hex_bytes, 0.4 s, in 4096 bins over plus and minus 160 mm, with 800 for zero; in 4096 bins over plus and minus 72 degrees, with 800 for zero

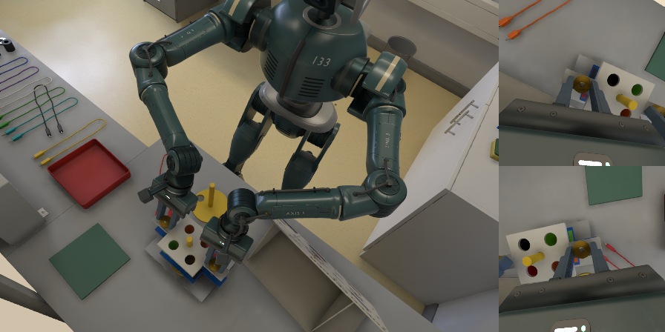R -103 809 336, -22 93 -29, -80 0 61, 31. L 31 810 228, -20 93 -32, -88 -2 48, 31. Base. Camera 941, 12 83 54, 99 -14 0

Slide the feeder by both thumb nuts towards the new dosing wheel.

7ED8007EB7FF7F37FACE97F980B7F08027F47FFCD0800800800
